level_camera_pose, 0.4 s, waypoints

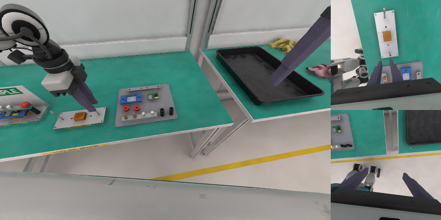R 317 157 198, 0 100 0, 100 0 -6, 128. L -288 340 272, -1 100 0, -17 0 99, 28. Base. Camera 443, 0 81 59, 100 0 0
R579539299500600500600500494128 L428585318499600500483500599028 B500500500

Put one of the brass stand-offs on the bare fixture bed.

L455593317500600501484499599028
